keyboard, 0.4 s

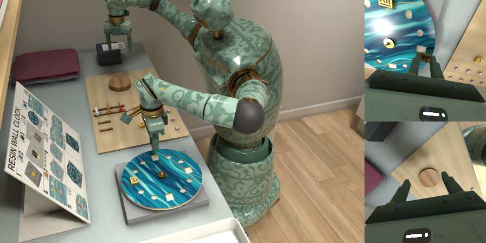R -276 657 1414, -1 100 0, 100 1 -10, 80. L -87 719 836, 1 100 1, -31 0 95, 25. Base. Camera 820, 0 60 80, 100 -1 0

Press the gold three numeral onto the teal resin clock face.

L> d2 f20 s7 x24
